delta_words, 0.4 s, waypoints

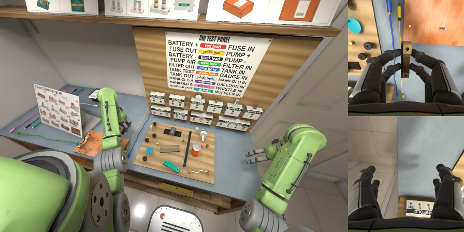R 453 598 240, 8 99 9, -99 6 15, 126, tips 18 -74 147, 18 74 147, -18 74 147, -18 -74 147. L -318 616 456, 1 100 0, -98 1 22, 15, tips 18 15 146, 18 -16 146, -18 -16 146, -18 14 146. Base. Camera 747, 0 74 67, 100 0 0

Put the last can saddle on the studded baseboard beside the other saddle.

R right 0 tipaway 0i500500500m500500500r500500500 L left 157 down 16 near 47 cw 1 tipleft 1 close 15t500490495i500516494m500515494r500485494 B500500500
